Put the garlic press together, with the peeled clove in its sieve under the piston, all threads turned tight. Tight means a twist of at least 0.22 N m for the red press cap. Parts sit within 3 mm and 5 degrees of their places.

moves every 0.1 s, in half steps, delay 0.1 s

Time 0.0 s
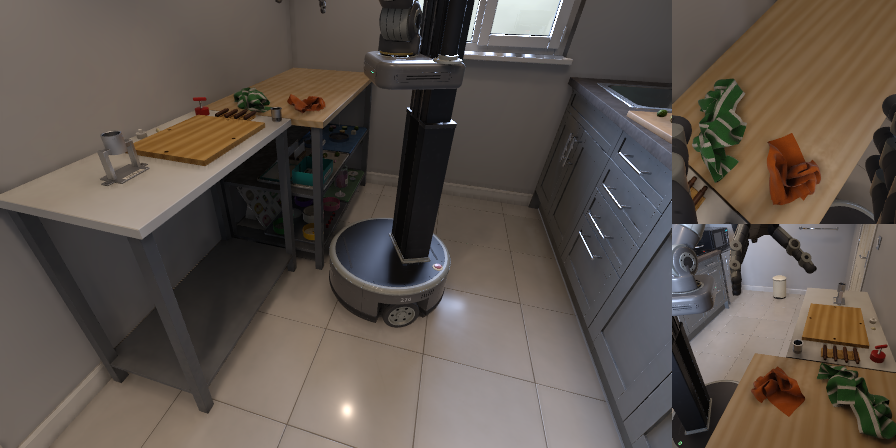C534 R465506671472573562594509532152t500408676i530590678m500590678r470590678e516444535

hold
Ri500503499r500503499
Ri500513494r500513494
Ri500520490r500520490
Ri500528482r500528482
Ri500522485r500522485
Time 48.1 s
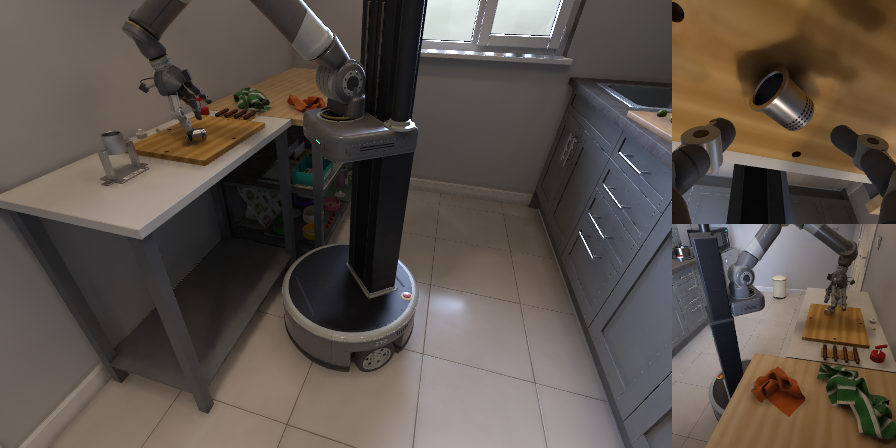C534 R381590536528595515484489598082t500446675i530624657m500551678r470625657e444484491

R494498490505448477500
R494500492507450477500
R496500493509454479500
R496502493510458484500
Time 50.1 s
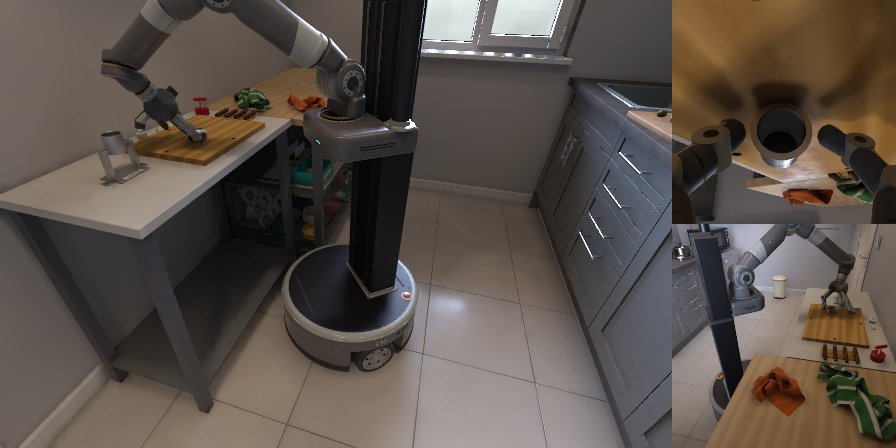C534 R377601535534583544428493569058t500456676i530623659m500538677r470619662e437495483

R500500500t500503500m500497501r500506495
Rt500505500m500495500
hold
Rt500505500m500495500
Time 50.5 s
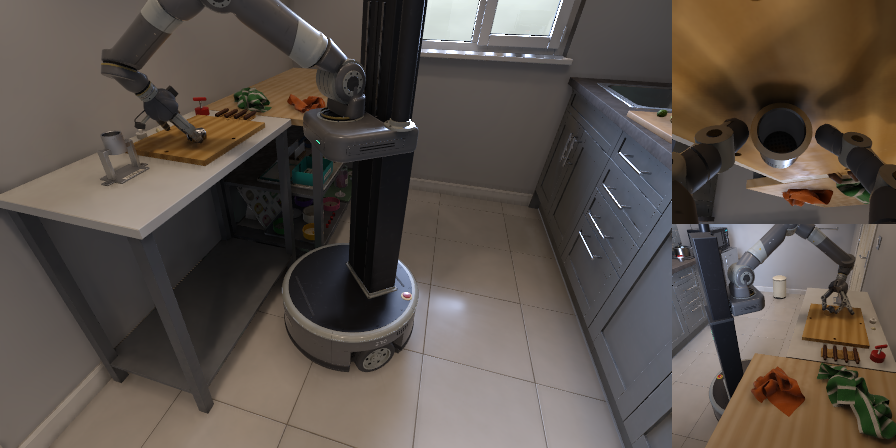C534 R377601535534583544428493569055t500459676i530620661m500537678r470625657e437495483

Rt500505500m500495500
Rt500505500m500495500
Rt500506500m500495500
Rt500506500m500495500
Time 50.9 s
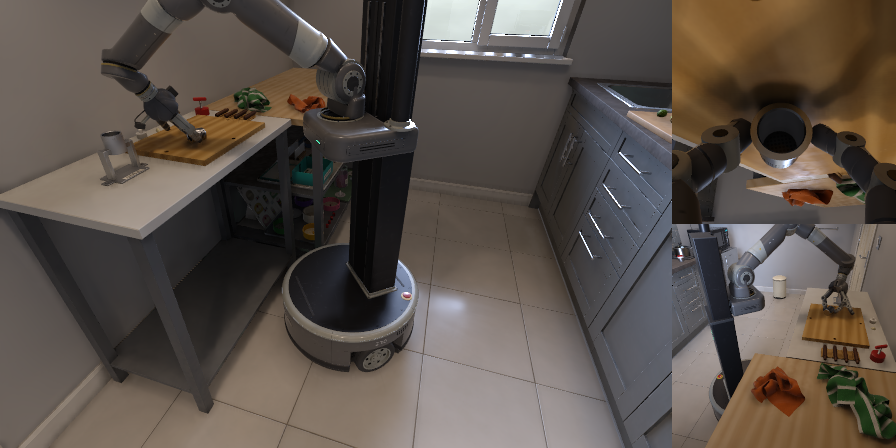C534 R377601535534583544428493569044t500464676i530620661m500531678r470625657e437495483

Rt500506500m500495500
Rt500501500m500499500
Rt500504499i500503497m500492498r500499501
Rt500508497i500499500m500485495r500495504
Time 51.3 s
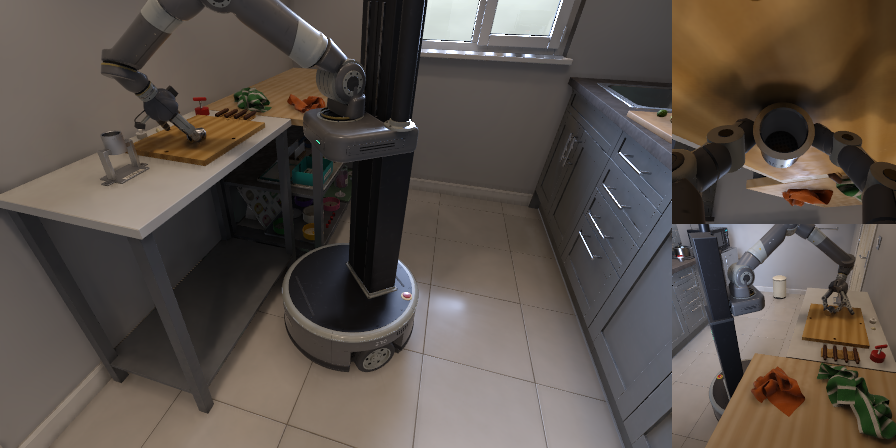C534 R377601535534583544428493569040t500467676i530620661m500530678r470625657e437495483

R500496500t500512496i500496503m500481493r500491508
R500478500i500494504m500482494
R499458498498502501500t500512497i500495503r500492506
R493444488492504506500t500512497i500497502r500492506
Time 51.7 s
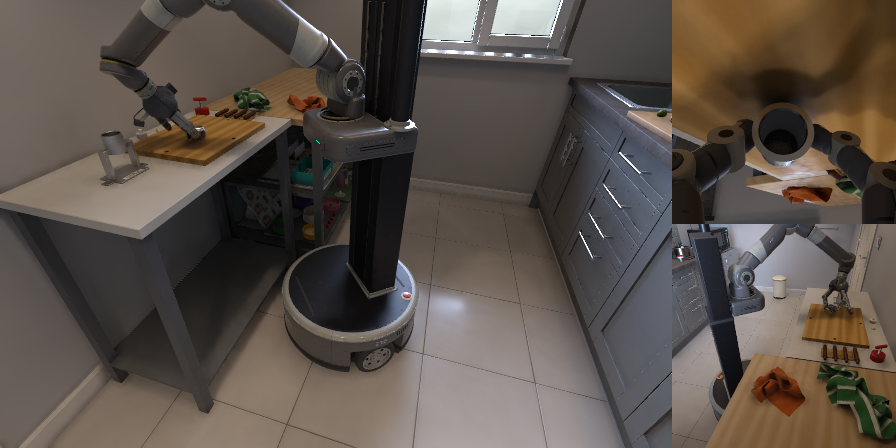C534 R377596535534583543428493569037t500467676i530608670m500528678r470616665e439492484

R485442478487506511500r500492506
R479446468481510518500i500502498r500492505
R474452463479512522500r500496503
R472456461476512523500
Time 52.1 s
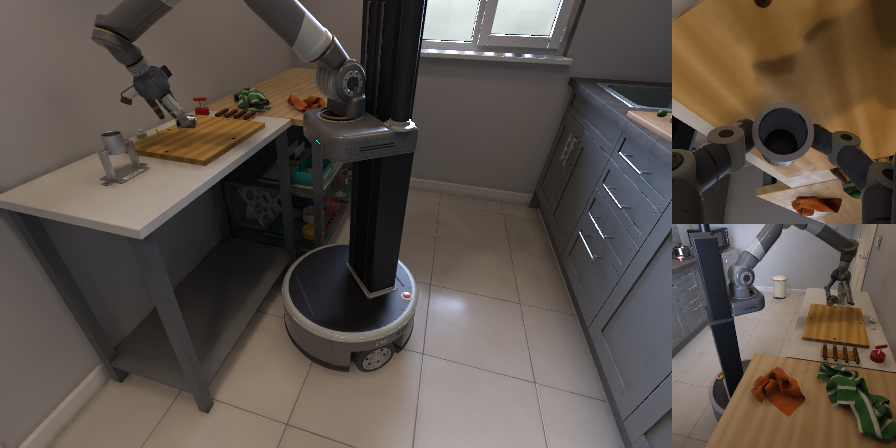C534 R372584528525592530434494575037t500468676i530603673m500528678r470606671e445484489

R472462461476512523500r500498501
R472466463478514524500r500500499
R472468463480514526500
R474470461479514528500
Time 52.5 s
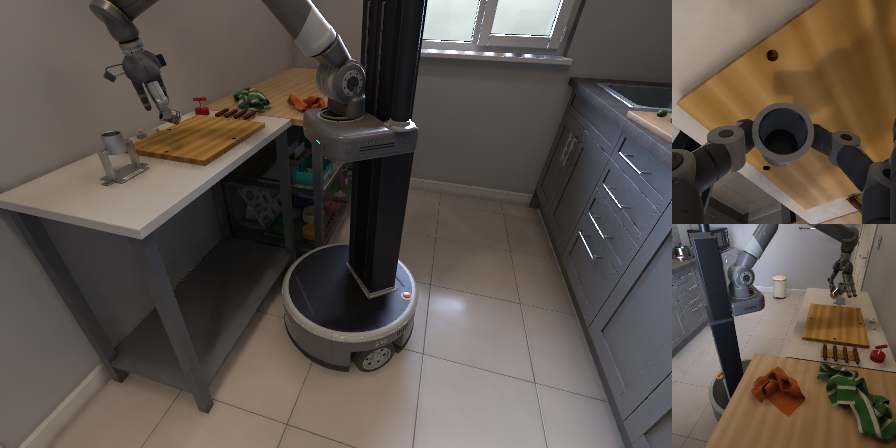C534 R365577519509599512443495582037t500468676i530602674m500528678r470602674e452477494

R477472460480512526500
R475472459482512527500
R472474461483514529500
R475476459483514529500
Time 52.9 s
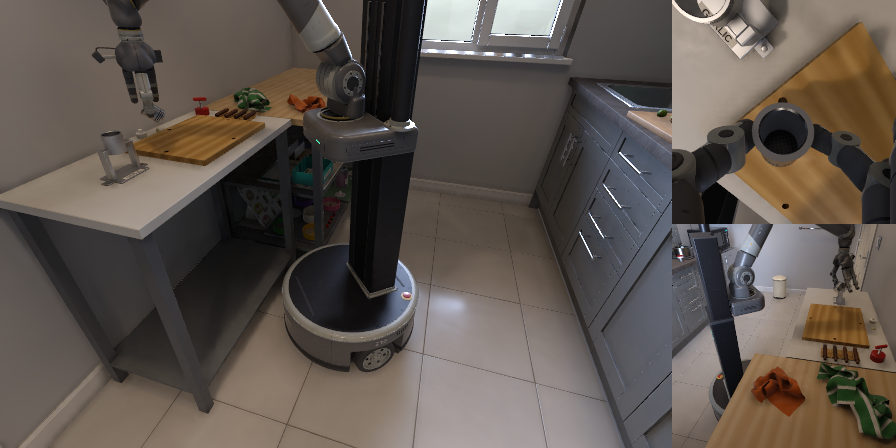C534 R359570509488599498452496588037t500468676i530602674m500528678r470602674e460471497

R475478459483512529500
R474480461485512529500
R475480459485514529500
R475482459486514532500
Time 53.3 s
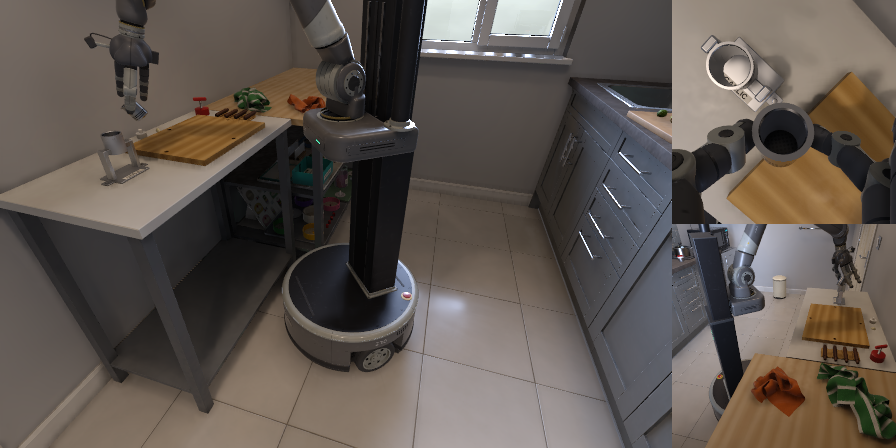C534 R353566500466593488463498593037t500468676i530602674m500528678r470602674e468466499

R475484457486514532500
R475484457489512530500
R475486459489512530500
R475490457488514532500
